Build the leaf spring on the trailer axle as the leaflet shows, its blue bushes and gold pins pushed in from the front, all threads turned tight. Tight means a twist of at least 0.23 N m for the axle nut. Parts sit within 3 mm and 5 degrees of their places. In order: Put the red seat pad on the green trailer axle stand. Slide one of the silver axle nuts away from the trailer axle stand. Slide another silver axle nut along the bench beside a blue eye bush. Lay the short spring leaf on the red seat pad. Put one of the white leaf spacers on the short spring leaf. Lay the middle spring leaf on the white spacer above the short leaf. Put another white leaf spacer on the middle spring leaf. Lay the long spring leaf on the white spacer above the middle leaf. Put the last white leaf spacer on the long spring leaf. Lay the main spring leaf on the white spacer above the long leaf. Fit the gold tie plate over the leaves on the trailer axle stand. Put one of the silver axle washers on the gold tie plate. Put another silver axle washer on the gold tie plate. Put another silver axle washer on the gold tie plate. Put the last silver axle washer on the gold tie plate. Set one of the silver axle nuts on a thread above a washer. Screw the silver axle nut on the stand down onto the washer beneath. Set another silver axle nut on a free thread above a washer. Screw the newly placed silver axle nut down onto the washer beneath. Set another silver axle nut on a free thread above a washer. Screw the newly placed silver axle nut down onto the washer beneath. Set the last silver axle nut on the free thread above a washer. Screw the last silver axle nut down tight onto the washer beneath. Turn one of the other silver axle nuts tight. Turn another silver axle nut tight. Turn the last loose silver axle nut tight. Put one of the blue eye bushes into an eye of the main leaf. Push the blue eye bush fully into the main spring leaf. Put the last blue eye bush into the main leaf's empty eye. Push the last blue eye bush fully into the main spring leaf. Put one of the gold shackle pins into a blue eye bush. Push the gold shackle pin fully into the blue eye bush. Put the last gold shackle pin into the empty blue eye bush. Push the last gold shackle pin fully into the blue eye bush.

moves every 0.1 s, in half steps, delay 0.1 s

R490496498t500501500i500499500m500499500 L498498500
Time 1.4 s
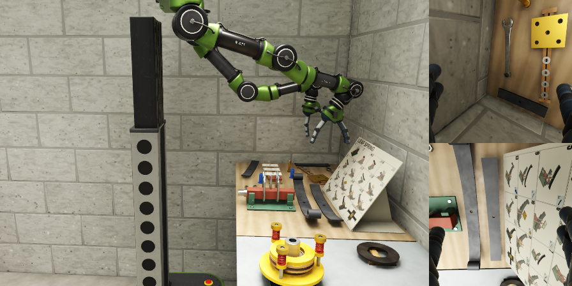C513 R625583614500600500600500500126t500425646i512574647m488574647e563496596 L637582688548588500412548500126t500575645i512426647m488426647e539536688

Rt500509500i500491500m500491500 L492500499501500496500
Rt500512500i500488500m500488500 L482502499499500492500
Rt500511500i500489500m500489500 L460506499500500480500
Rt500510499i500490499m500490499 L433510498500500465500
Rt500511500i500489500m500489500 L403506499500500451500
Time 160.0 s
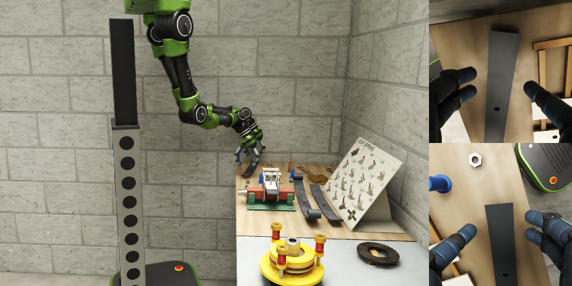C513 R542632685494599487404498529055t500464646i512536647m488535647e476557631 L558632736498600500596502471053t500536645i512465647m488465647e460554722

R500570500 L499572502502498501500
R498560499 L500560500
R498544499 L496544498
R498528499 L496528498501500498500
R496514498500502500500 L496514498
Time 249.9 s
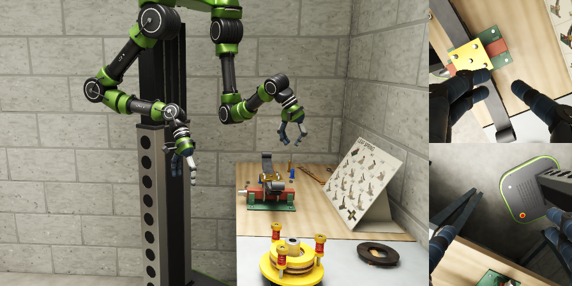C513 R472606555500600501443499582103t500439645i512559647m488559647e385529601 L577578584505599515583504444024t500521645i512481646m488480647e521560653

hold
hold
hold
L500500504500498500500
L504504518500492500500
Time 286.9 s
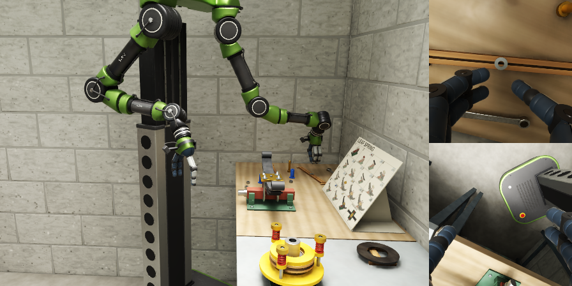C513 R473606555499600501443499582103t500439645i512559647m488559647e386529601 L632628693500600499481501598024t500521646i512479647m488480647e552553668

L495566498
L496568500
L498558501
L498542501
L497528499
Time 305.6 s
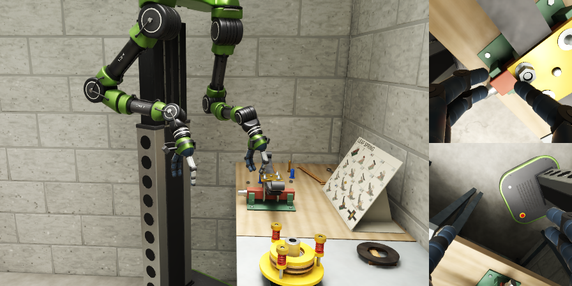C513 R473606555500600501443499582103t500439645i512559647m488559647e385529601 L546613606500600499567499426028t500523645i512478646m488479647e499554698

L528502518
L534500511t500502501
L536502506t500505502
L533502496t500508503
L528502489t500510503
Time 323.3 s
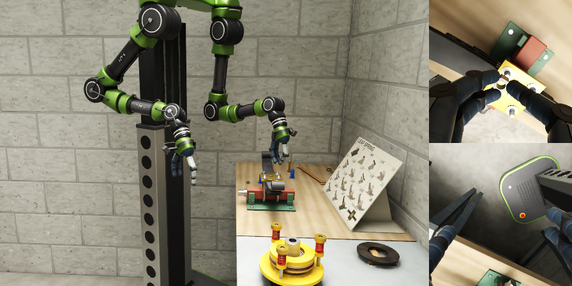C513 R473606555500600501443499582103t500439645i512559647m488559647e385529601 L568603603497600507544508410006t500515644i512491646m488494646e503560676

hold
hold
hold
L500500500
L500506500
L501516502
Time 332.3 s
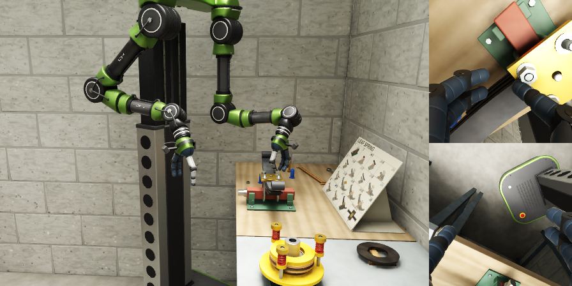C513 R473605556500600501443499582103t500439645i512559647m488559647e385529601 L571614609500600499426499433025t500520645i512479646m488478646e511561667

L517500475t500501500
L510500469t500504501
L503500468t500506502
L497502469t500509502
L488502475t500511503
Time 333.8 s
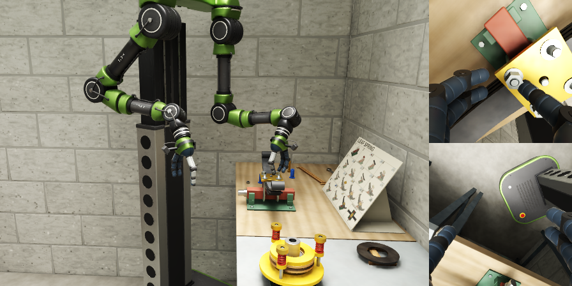C513 R473606555500600501443499582103t500439645i512559647m488559647e385529601 L569614606500600499426499433033t500528647i512479646m488478646e511561667

L520502515t500490498
L524502504t500491498
L525500493
L522500481t500497499
L517500475
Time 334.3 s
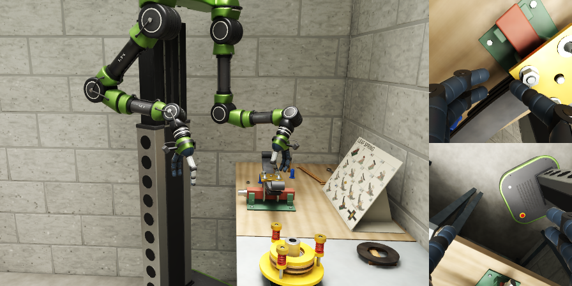C513 R473605556500600501443499582103t500439645i512559647m488559647e385529601 L572614609500600499426499433022t500518644i512479646m488478646e512561666

L510500469t500503501
L503500468t500506502
L495500469t500509502
L488502475t500511503
L483502482t500512503
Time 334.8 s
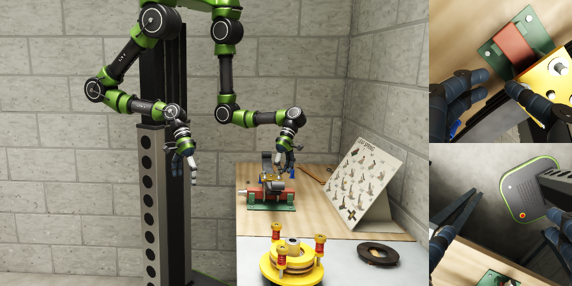C513 R473606555499600501443499582103t500439645i512559647m488559647e386529601 L575614604500600499426500433018t500514643i512479646m488478646e516561664

L479502492t500512503
L478500504t500509502
L480500514
L482502513
L482502504t500501500
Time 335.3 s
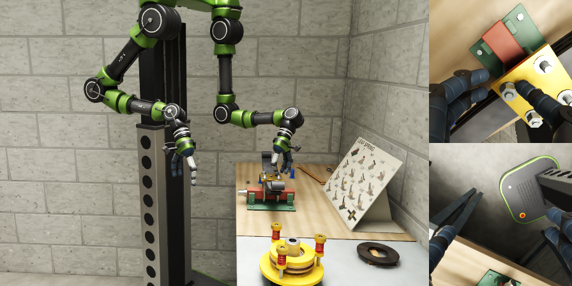C513 R473606555500600501443499582103t500439645i512559647m488559647e385529601 L571614602500600499426500433031t500527646i512479646m488478646e514561665

L485502496t500499500
Lt500498500
Lt500498500
hold
Lt500499500
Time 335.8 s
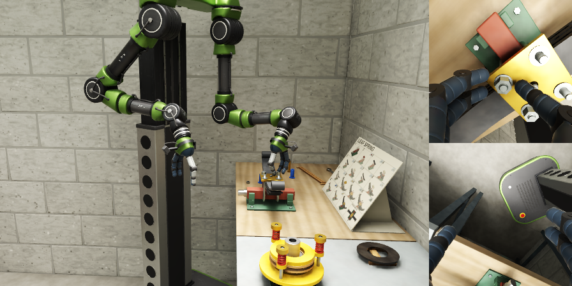C513 R473606555500600501443499582103t500439645i512559647m488559647e385529601 L568614602500600499426500433029t500525646i512479646m488478646e513561666

L500500500t500499500
L501500502t500498500
L504500514
L506500528t500498500
L510500535
L510500535
L513500529t500495499
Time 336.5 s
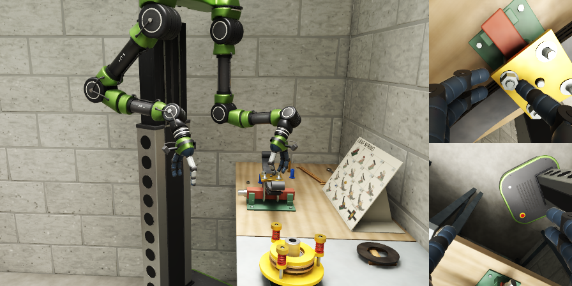C513 R473606555500600501443499582103t500439645i512559647m488559647e385529601 L569614605500600499426499433030t500526647i512479646m488478646e512561667

L517502523t500493498
L521502512t500492498
L524500500t500492498
L524500489
L520500482
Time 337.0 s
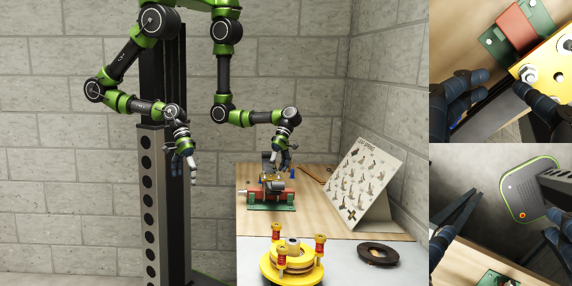C513 R473605556500600501443499582103t500439645i512559647m488559647e385529601 L571614609500600499426499433026t500521645i512479646m488478646e512561667

L515500475
L509500472t500503501
L503500468t500506501
L497500469t500508502
L490500474t500510503
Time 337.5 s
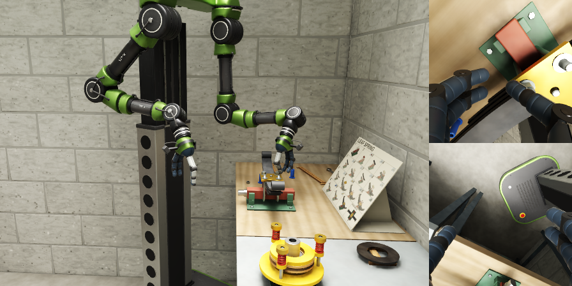C513 R473605555500600501443499582103t500439645i512559647m488559647e386529601 L575614605500600499426500433019t500515643i512479646m488478646e516561664

L483502482t500511503
L479502492t500510503
L478500499t500507501
L480500509t500505501
L483500516t500503500
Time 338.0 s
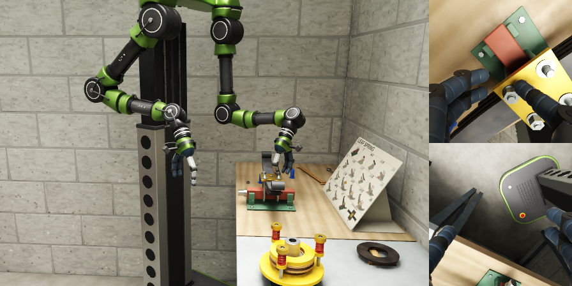C513 R473606555500600501443499582103t500439645i512559647m488559647e385529601 L572614601500600499426500433029t500525646i512479646m488478646e515561664

L487500524t500501500
L490500527t500499500
L495500528t500496500
L501500526t500495499
L495502518t500493499
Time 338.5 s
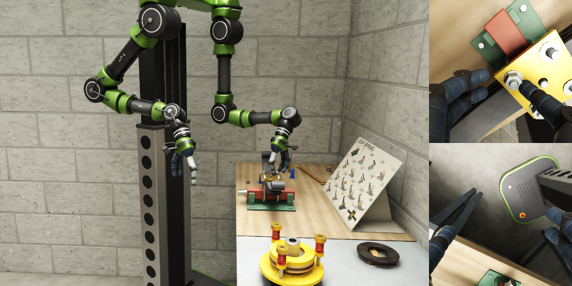C513 R473606555500600501443499582103t500439645i512559647m488559647e385529601 L569614605500600499426499433034t500530647i512479646m488478646e512561667

L491502509t500491498
L490500502t500490498
Lt500492499
Lt500495499
hold
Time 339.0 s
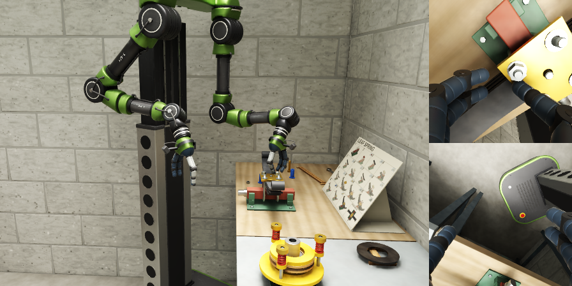C513 R473606555500600501443499582103t500439645i512559647m488559647e385529601 L568614608500600499426500433025t500521645i512479646m488478646e510561668

Lt500499500
Lt500501500
L500490500
L500472500t500502501
L500454500t500503501
L498444501
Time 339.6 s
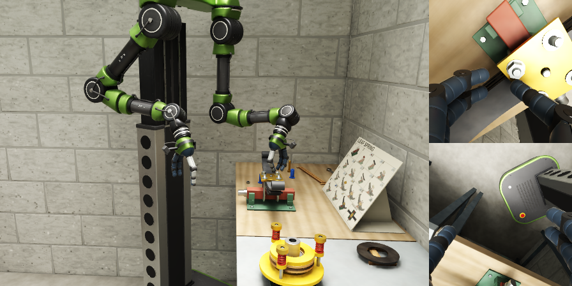C513 R473606555500600501443499582103t500439645i512559647m488559647e386529601 L568612608500600499426500433025t500520645i512479646m488478646e510561668

L498452501t500502500
L500470500
hold
hold
hold
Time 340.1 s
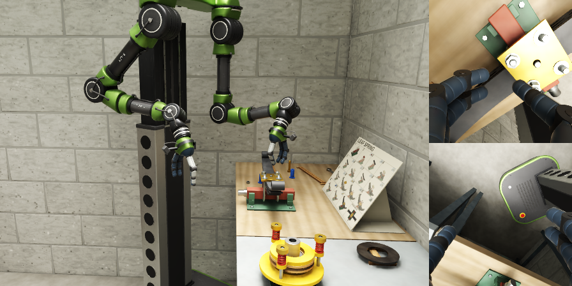C513 R473606555500600501443499582103t500439645i512559647m488559647e386529601 L568604607500600499426500433027t500523645i512479646m488478646e510561667

hold
B494499503
B482496508
B468493515
B457490520
B448488524
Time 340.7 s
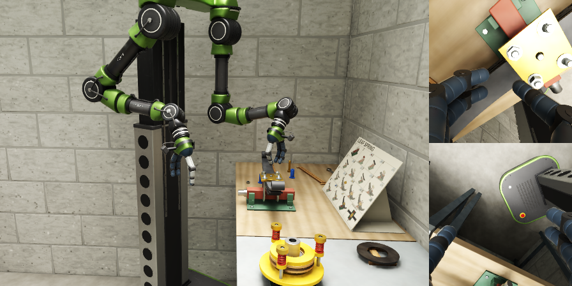C513 R470606557499600501441498581103t500439645i512559647m488559647e380528601 L564605611499600500427499431027t500523645i512479646m488478646e503561671

B440486527
B436485530
L501500497 B436485530
B439486529
B445487527
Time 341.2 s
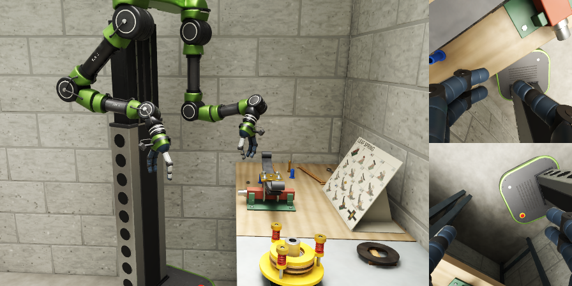C513 R446605569500600501433499575103t500439645i512559647m488559647e354529604 L534604632500600499434500425027t500523645i512479646m488478646e471561685

B452489523
B462491518
B473494512
B487497507
hold
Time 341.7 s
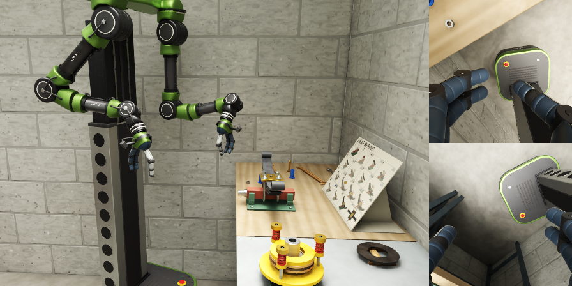C513 R428605576500600501428499569103t500439645i512559647m488559647e335529604 L511604646501600499440500420027t500523645i512479646m488478646e445561693

hold
hold
hold
hold
hold
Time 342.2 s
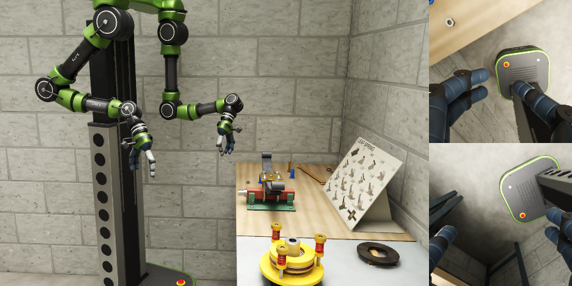C513 R430606576499600501428499569103t500439645i512559647m488559647e334529603 L513605646500600499440500420027t500523645i512479646m488478646e444561693

hold
hold
hold
L507504503500508492500
L507508504497518480500
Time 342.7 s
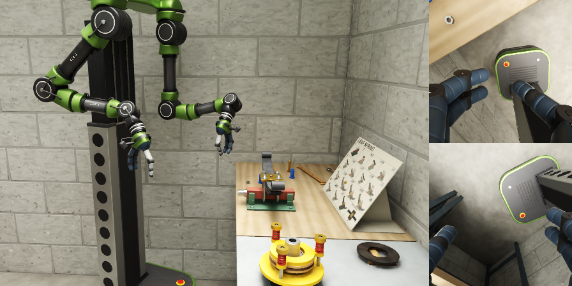C513 R428606576499600501428499569103t500439645i512559647m488559647e334529603 L511604646500600499440500420027t500523645i512479646m488478646e443561693

L513514511497536460500
L516522517496554441500
L523526519498570431500
L527530520503580427500
L532530521508586428500
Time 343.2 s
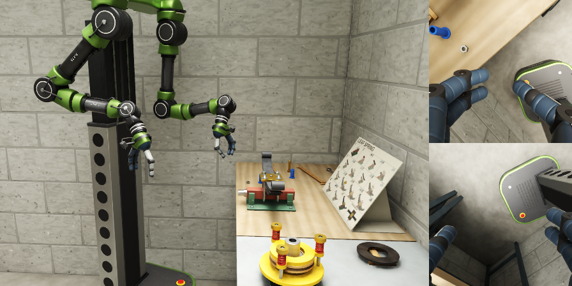C513 R429606576499600501428499569103t500439645i512559647m488559647e334529603 L515608648528596494423518438027t500523645i512479646m488478646e435560697

L532530521513592431500
L532530521518594436500
L531530519523598441500
L533530519526598446500
L533528519532600451500
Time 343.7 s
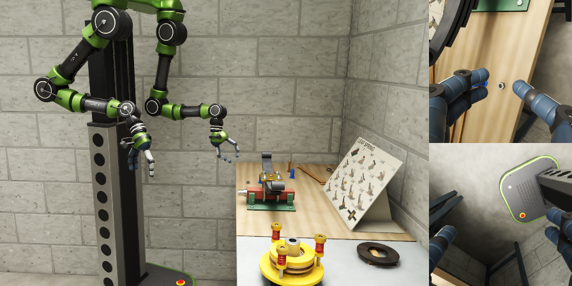C513 R429606576499600501428499569103t500439645i512559647m488559647e334529603 L523614652559575471421561496027t500523645i512479646m488478646e424558701

L533528519535600459500
L535526518541602464500
L535524518544602469500
L537524516547602472500
L535524516550600478500
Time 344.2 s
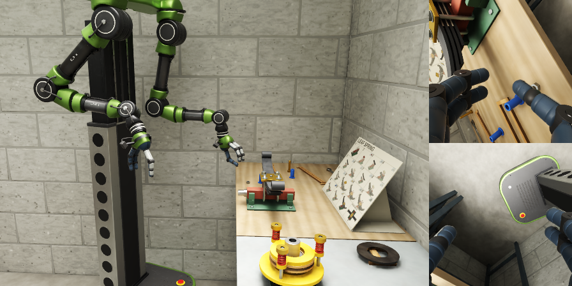C513 R429606576499600501428499569103t500439645i512559647m488559647e334529603 L530619655550568447464572559027t500523645i512479646m488478646e426558698

L534522515556600483500
L534520515558598486500
L534520513561596490500
L533522511563596495500
L533522509566594499500
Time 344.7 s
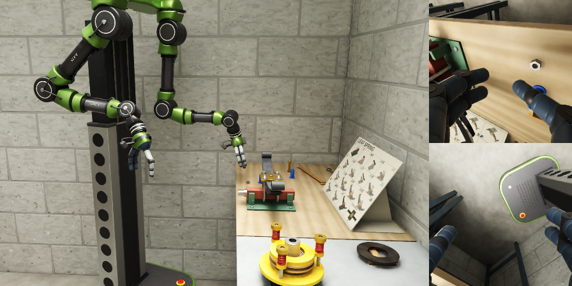C513 R429606576499600501428499569103t500439645i512559647m488559647e334529603 L537624659520585451528543586027t500523645i512479646m488478646e438561694

L532520507566590503500
L529518508563582504500
L522514505550564505500
L515510505538544503500
L507506503521524501500
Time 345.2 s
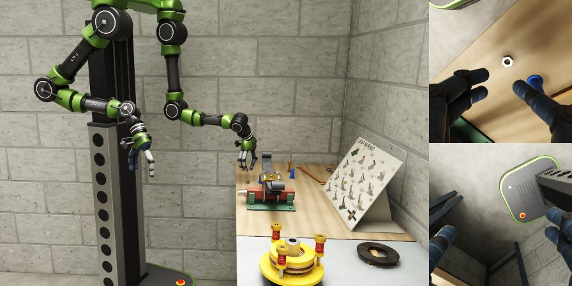C513 R429606576499600501428499569103t500439645i512559647m488559647e334529603 L543629661498599489577509564027t500523645i512479646m488478646e452561690

hold
hold
hold
hold
hold
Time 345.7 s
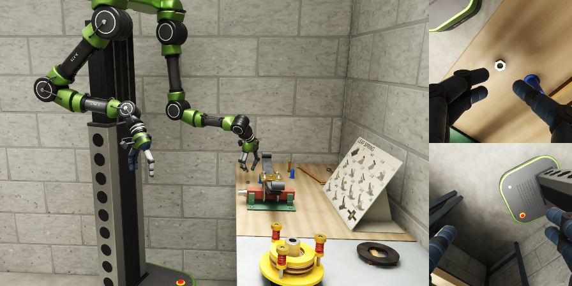C513 R429606576499600501428499569103t500439645i512559647m488559647e334529603 L544630662497600498583504556027t500523645i512479646m488478646e454561689

L498498500
hold
hold
L498500500
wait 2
L498514500t500498499i500501500m500501500
L498530500t500494498i500504499m500504499
L498554500t500497499i500501500m500501500
L500568500t500502501i500499501
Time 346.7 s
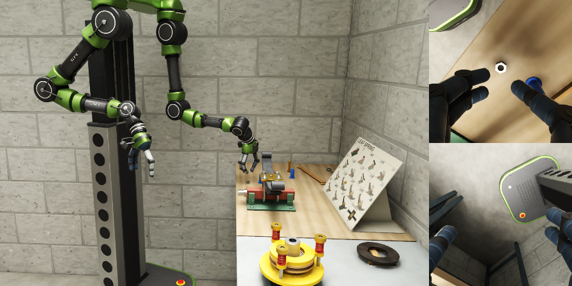C513 R429606576499600501428499569103t500439645i512559647m488559647e334529603 L543633662497600498583504556022t500519644i512481646m488480646e454561689

L500570502i500498501
L500560502m500499501
L500544500t500501500
L498530500
L500516500
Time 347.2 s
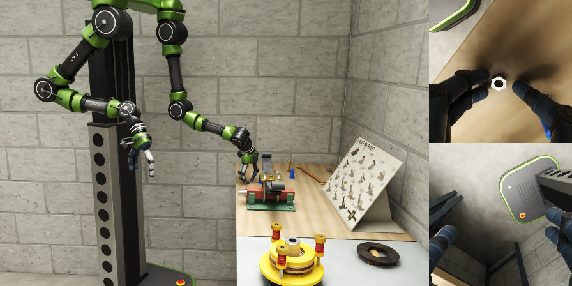C513 R429606576499600501428499569103t500439645i512559647m488559647e334529603 L543645662497600498583504556026t500522645i512479647m488479647e457560687

Lt500497501i500504500m500505500
Lt500497501i500505500
Li500505500m500506500
Lt500496501i500505500m500506500
Lt500496500i500505500m500506500
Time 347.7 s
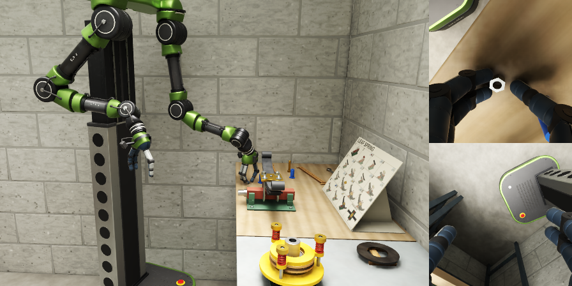C513 R428606576499600501428499569103t500439645i512559647m488559647e334529603 L544646662498600498583503556018t500520645i512484647m488484647e457560687

Lt500496500i500505500m500506500
Lt500495500i500505500m500506500
Li500505500m500506500
Lt500501500i500503500m500506500
L494510499t500494498i500504498m500504498
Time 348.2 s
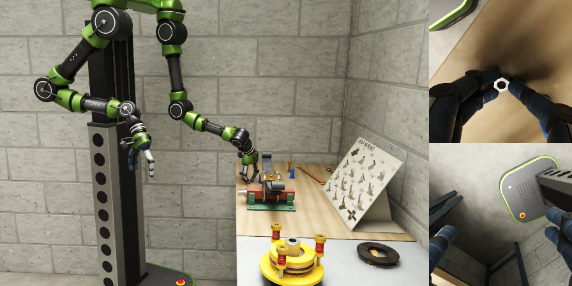C513 R429606576499600501428499569103t500439645i512559647m488559647e334529603 L544646662498600499583502556010t500517646i512489647m488492648e457560687

Lt500488495i500508496m500508496
Lt500482492i500511494m500510494
Lt500484494
Li500510496
hold
Lm500510496
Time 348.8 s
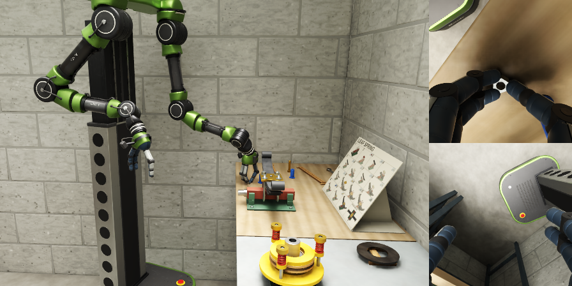C513 R429606576499600501428499569103t500439645i512559647m488559647e334529603 L544646662498600498583503556006t500515644i512491646m488493646e457560687

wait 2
L496492501
L494474499
L490440492500498502500
L483404479500496500500t500488495i500512495m500512495
L468380458500490500500
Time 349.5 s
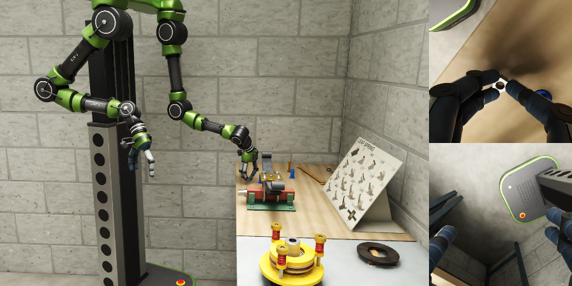C513 R429606576499600501428499569103t500439645i512559647m488559647e334529603 L543641661497600498583504556006t500514644i512491646m488493646e456561688

L452370435498486500500
L446368412499480502500
L449372397499478502500
L465382377499476502500
L484398362499476504500
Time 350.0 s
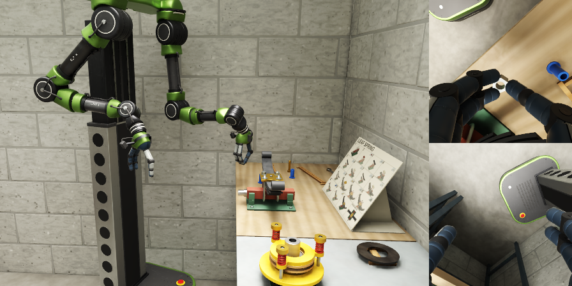C513 R429605576499600501428499569103t500439645i512559647m488559647e334529603 L534614645498600497575504566005t500514644i512491646m488493647e453561688

L512422349497476505500
L536446339497476505500
L558470338499476502500
L571488341499478502500
L579502354498480500500
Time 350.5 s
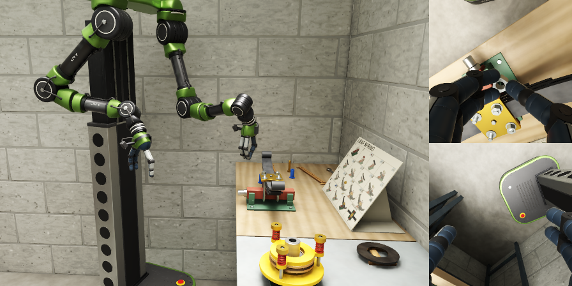C513 R429606576499600501428499569103t500439645i512559647m488559647e334529603 L539601613496600496563506578005t500514644i512491646m488493647e470555668

L576508369498484500500
L559508402498488500500
L540504435498492500500
L519502469
L508500490498498499500
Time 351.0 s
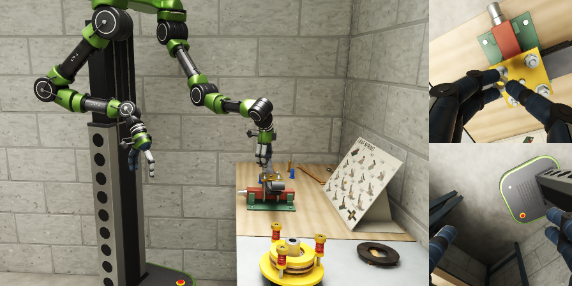C513 R429606576499600501428499569103t500439645i512559647m488559647e334529603 L552602590495600495555507583005t500514644i512491646m488493647e488537645

hold
hold
hold
hold
hold
hold
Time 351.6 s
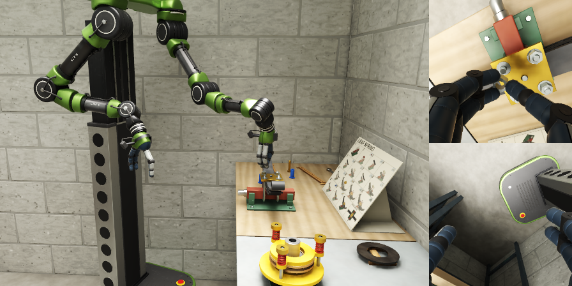C513 R429606576499600501428499569103t500439645i512559647m488559647e334529603 L553603589496600494554507584005t500514644i512491646m488493647e489535643

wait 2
L501510504
L501522504
L501540504
L501548504
L499542504
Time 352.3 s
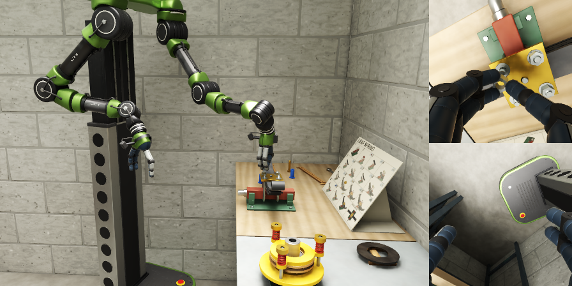C513 R429606576499600501428499569103t500439645i512559647m488559647e334529603 L553606590496600494554507584005t500514644i512491646m488493647e490535643

L499526504
L499510502
hold
hold
hold
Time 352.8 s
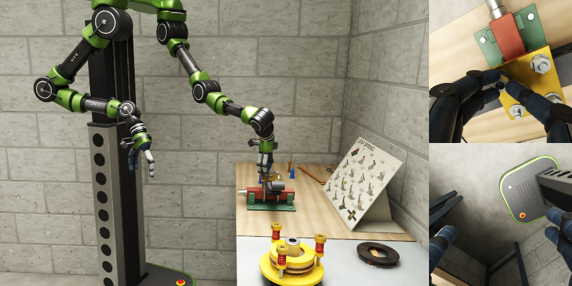C513 R429606576499600501428499569103t500439645i512559647m488559647e334529603 L553612590496600494554507584005t500514644i512491646m488493646e491533642

L499504502
L499508502500502500500t500489496i500513494m500512494
L499508502500516500500
L500504502500536500500
L500502502500566498500
L500502502500590498500
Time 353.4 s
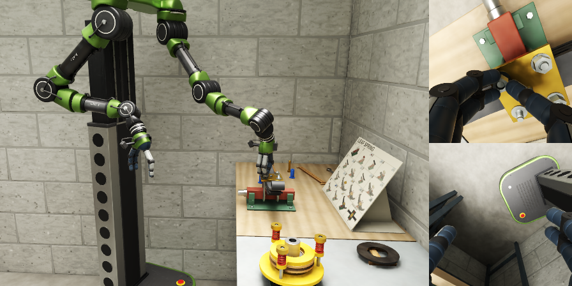C513 R429606576499600501428499569103t500439645i512559647m488559647e334529603 L553613590495600495560507579005t500515644i512491646m488493646e490534642

L500502502500608498500
L500502502500614500500
L500502502500616500500
L501502504500614500500
L501502504498598499500
